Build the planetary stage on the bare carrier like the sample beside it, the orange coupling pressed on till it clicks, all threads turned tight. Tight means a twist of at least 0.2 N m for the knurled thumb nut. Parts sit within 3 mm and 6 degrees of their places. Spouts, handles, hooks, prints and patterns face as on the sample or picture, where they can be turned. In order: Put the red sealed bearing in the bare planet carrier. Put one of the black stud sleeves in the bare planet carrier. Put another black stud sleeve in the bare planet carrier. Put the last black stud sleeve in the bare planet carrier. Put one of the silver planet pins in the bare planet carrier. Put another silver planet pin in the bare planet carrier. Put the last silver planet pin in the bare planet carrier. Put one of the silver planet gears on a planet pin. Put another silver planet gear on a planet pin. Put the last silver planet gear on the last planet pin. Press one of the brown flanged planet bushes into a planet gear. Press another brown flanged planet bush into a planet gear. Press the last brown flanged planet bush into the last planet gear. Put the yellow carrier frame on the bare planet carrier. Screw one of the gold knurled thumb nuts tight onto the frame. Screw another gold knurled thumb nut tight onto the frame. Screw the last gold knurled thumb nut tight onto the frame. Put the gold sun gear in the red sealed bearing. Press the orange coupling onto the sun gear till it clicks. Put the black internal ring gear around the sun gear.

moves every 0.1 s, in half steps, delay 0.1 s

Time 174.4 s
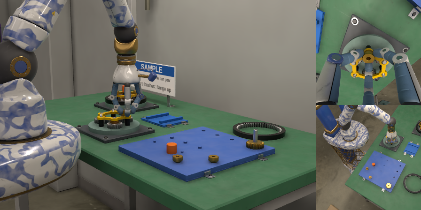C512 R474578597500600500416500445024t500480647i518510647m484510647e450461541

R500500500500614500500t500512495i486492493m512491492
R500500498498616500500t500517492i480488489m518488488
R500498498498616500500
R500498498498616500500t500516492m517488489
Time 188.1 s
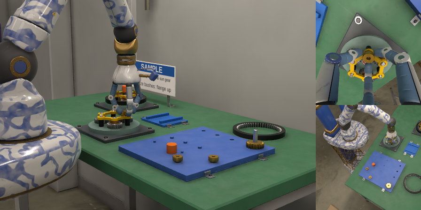C512 R474578597500600500432500426030t500477647i520511647m480511646e451461541

R500500500500496500500
hold
hold
R500500500500506500500t500503500i497499500m502499500
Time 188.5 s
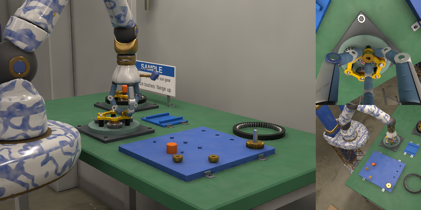C512 R474578597500600500436500423031t500477647i521511647m480511646e452461540

R500500500500512500500t500506500i495498500m504498500
R500500500500522500500
R500500500500538500500t500501500i495497500m504498500
R500500500500568500500i499500500m502499500
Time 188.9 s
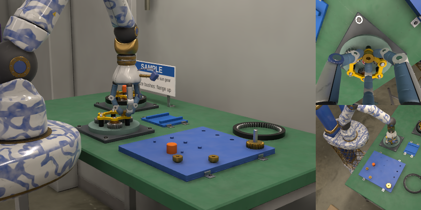C512 R474578597500600500427500431024t500480647i517510647m483510647e452461540

R500500500498598500500t500509496i491495495m508494496
R500500500498614500500t500517492i482491489m516489490
R500500500500616500500t500522489i476487484m523485484
R500498500500616500500i477488485m522485485
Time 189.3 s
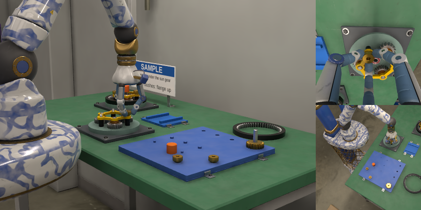C512 R474579597500600500400500504020t500482646i516508646m485510646e447460544

R500498500500616500500t500519490e469496520
R500498500498616500500i477489486m521484486
R500498500498616500500
R500498500500616500500
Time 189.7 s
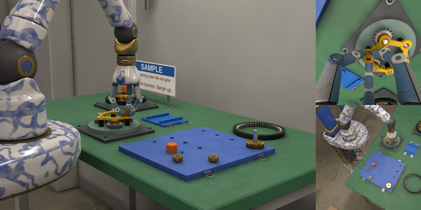C512 R474579597500600500428500570020t500483646i516508646m485510646e442460547

R500496500500616500500
R500498500500616500500
R500498500500616500500i476489486m521483485
R502498500500616500500
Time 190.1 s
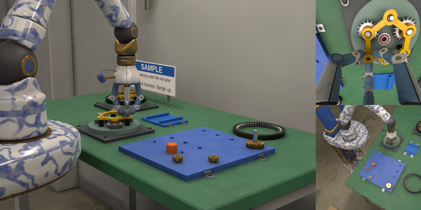C512 R474579597500600500503500600020t500483646i516508646m485510646e438460550

R502498500500616500500
R502498500500616500500
R502498500500616500500
R502496500500616500500e469506520
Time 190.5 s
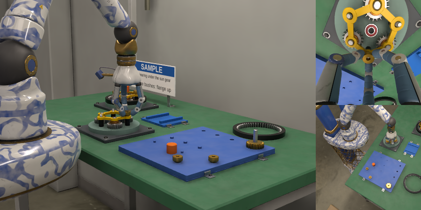C512 R474579597500600500576500565020t500482646i515508646m485510646e433460553

R502496498500616500500
R502498498500616500500
R502498498500616500500
R500498498498616500500i476491486m520483485
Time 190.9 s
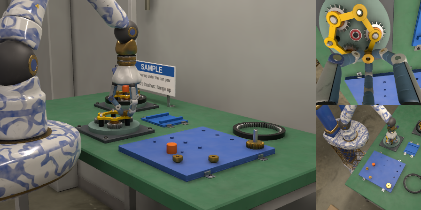C512 R474579597500600500597500477020t500482646i515508646m485510646e426462558

R500498498498616500500
R500496498500616500500
R500496498500618500500
R500498500500618500500e465518526
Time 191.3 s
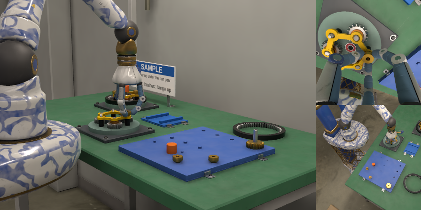C512 R474579597500600500557500418020t500482646i515508646m484509646e422464562

R500498500498616500500
R500496500498616500500
R502498500500610500500i475493486m518480485
R500498500500570498500i475495486m517476485
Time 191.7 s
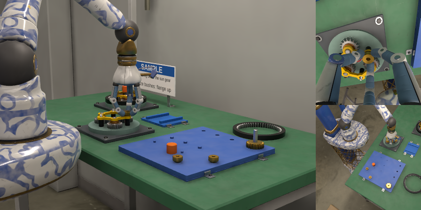C512 R474579597500600500478500402019t500483646i516504646m488514646e415468567

R498500500500492500500i475499487m514472485
Ri475502488m513471485
R498498500m513470484
hold
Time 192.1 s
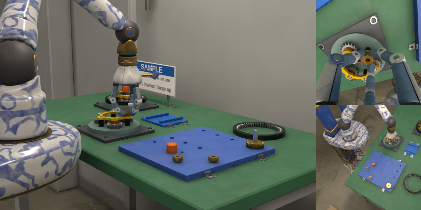C512 R474579596500600500472500404018t500483646i514504645m486515646e415469568

Ri477502488m515470483
Rt500516492i480502491m517476486
R496498501500494500500t500507497i492499497m508492496
R494498501500490500500t500499500i500499500m500500501
R492498501500478500500i501500500m499500500
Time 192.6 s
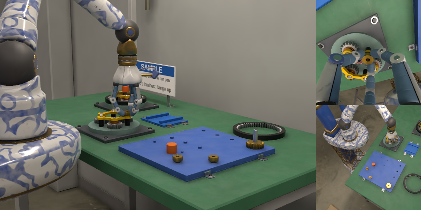C512 R474579597500600500475500403021t500482646i516504646m487516646e415469567

R492498501500466500500t500498500m498500500
R494498501500470500500i500501499m497500499
R496498499500482500500t500497500i500501499m496501500
Ri499501498m498501500
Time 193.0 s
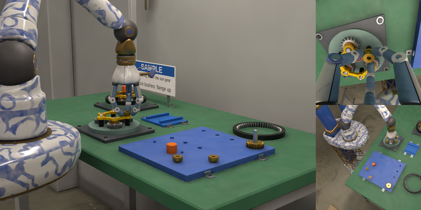C512 R473578597500600500492500400026t500480646i520506647m485516646e415467566

R498500500i498501498
Ri497500498
hold
Rt500502500i499505500m498494500
Rt500505500i500505501m501493501
hold
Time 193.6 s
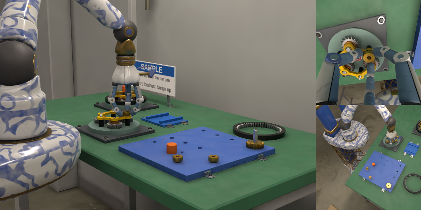C512 R473579597500600500493500400028t500479647i520510645m482513646e415467566

Rt500505500i501502501m503496500
Rt500499500m505496500
Rt500499500m505497500
Rt500505498i497498499m504498498
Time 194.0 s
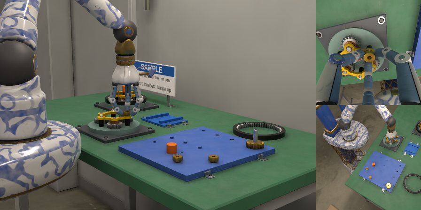C512 R473578597500600500493500400025t500481647i521512646m485509647e415467566

Rt500514494i486492493m514492491
Rt500517492i482489490m518490488
R502498500500512500500i483490491m518489488
R502498500500524500500t500518491i481488489m520488486
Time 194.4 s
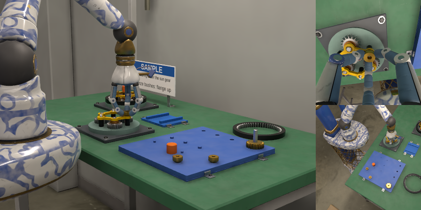C512 R473579597500600500493500400020t500483646i518511645m487508646e415467566

R502498500500530500500t500520489i478487487m522486484
R502498498500530500500t500521488i475486485m524485482
R502498498500528500500t500522488i473486484m525484482
R502498498498528500500i473487484m524483482
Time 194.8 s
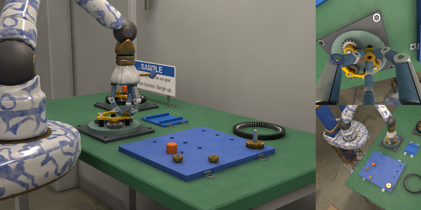C512 R473579597500600501473500404019t500484646i519509645m488509646e414468567

R502498498498524500500i472488484m523482482
R502498496500522500500i471490483
R502498496500522500500
R502498496500520500500i470492483m521480482
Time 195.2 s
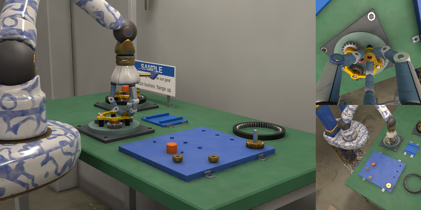C512 R473579597500600500458500409019t500484646i521507645m490510645e413469568

R502498496500516500500
R502498496500512500500i468493483m519478483
R502498496498510500500
R502498496498508500500i468494483
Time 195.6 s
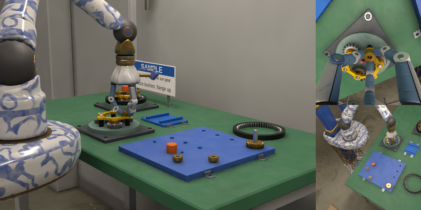C512 R473579597500600500449500414019t500484646i521507645m490511645e412470569

R502498496500508500500
R500500498500500500500i467495483m518477483
hold
Rt501522487i467496482m518476482
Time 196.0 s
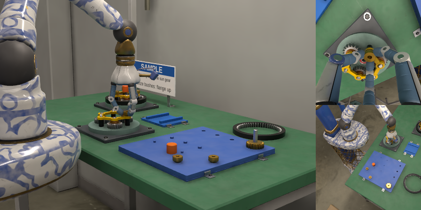C512 R473579597500600500449500414019t500484646i520508645m489510645e412470569

hold
hold
R500498498t501517491i474493487m517486488
R500496498t500506498i491498497m505494497
R500492498t500499500i501500500m500501500
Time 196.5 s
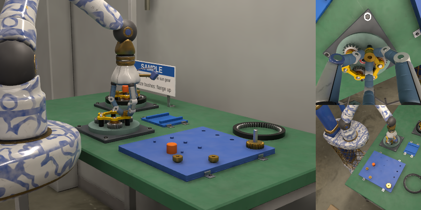C512 R473579597500600500449500414019t500484646i520508645m489509646e412470569

R500484498t500499500i501501500m499500500
R503464492t500499499m499500499
R508446481500494500500t500499499i501501499m498500499
R522448452500470500500t500493500i505504500m492504500
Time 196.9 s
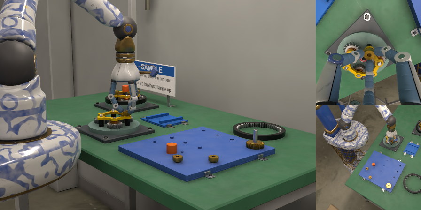C512 R473575597500600500448500414023t500482646i522509646m487510646e411468567

R536460420500442500500t500492501i504505501m491504501
R547474401500426500500i502504501
R549484395500424500500i499502501m496501501
R547494395498424500500i498500500
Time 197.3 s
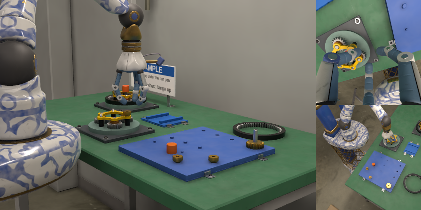C512 R480566582500600501480501402037t500474647i525513646m479514646e417459555

R547500395498424500500m498500500
R549504395498424500500
R549506395498424500500
R549510397500422498500
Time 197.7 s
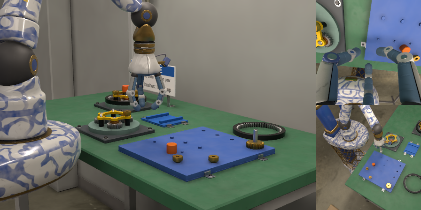C512 R491566558500600500540500408038t500473647i524513646m477514646e430454542

R547514397500422498500
R547520397498424498500
R547524397498424500500
R547534399500422500500
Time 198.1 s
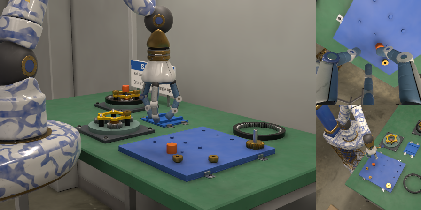C512 R501570536500600500582500443038t500473647i524513646m477514646e441454535

R544542407500422498500
R533548430498424498500
R520546454498430498500
R509530479500454498500
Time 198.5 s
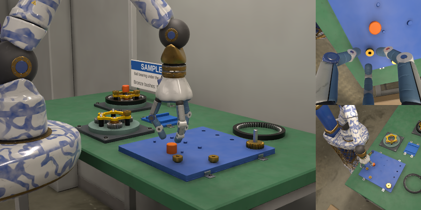C512 R508577520500600500599500488038t500473647i524513646m477514646e451458531

hold
hold
R500498500500500500500
hold
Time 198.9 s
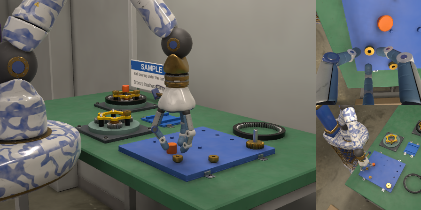C512 R510581518501600500600499508038t500473647i524513646m477514646e455459528

hold
R502518502
R504536500
R504538500
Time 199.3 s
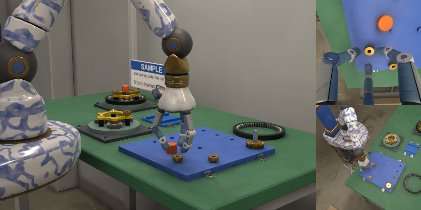C512 R510582518501600500600499508038t500473647i524513646m477514646e456460529

R502528500
R498516500
R500506498498500500500
hold
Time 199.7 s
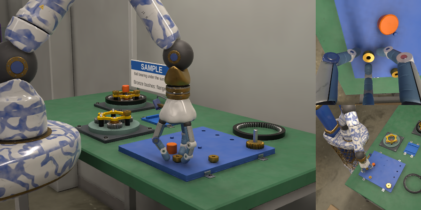C512 R510589518501600500600499508038t500473647i524513646m477514646e460463529

hold
Rt500503500i498499500m502499500
Rt500506500i496498500m504498500
hold
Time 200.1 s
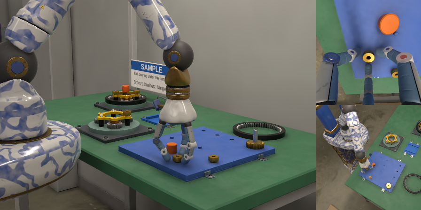C512 R510589518501600500600499508036t500475647i523513646m477513646e460463530

Rt500506499i496498500m504498500
Rt500506500i496498500m504498500
Rt500505500i496498500m504497500
Rt500499500i501500500m504497500
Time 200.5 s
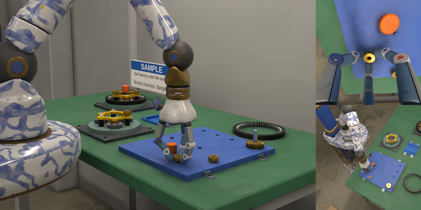C512 R510589518501600500600499508024t500482647i519511647m482511646e460463530

Rt500501500i499499500m500499500
Rt500507497i493496497m506497497
Rt500512495i487493494m510495494
R500498500m511494494
R500480500i488492494e485492504
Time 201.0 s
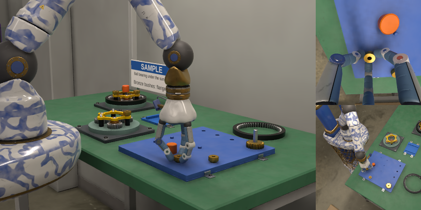C512 R510589518501600500600499508021t500484646i518511646m484510646e460463530

R497462506500494500500e471482502
R484452528500464500500t500509496e458472499
R473454551500432500500i488493494e448468494
R462462576500416500500i487492494
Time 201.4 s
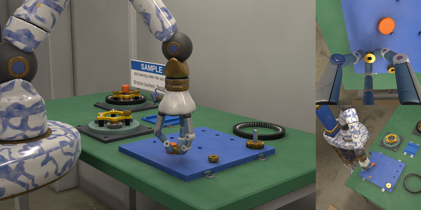C512 R508581521501600500597499525021t500484646i518510646m484510646e452458529

R455470589500412500500t500511495i485491493m512492494
R450476594500412500500t500512495i484491492m514492493
R450482594500412502500t500513494i483490491m515492492
R450484594500412502500i484490491
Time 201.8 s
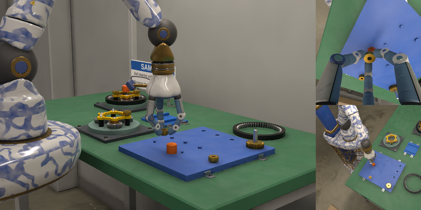C512 R500576537501600500569499572020t500484646i517510646m484509646e444454529

R452486597500412502500
R450488596500414500500
R450490596500414500500
R450492596500412500500
